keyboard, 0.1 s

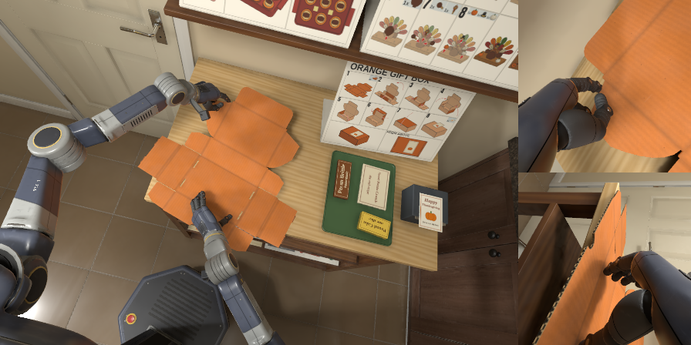R -53 950 229, 34 66 68, -88 -4 48, 92, tips 15 -7 124, 22 101 125, 4 100 125, -12 101 122, -28 100 104. L -79 893 558, 1 100 1, -71 1 -71, 0, tips 33 -78 95, 28 -114 120, 6 -40 64, -10 -37 59, -22 -38 54. Base. Camera 1876, 9 93 35, 100 -9 0

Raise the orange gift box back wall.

R> x15 L> a6 r17 s9 k1 e1
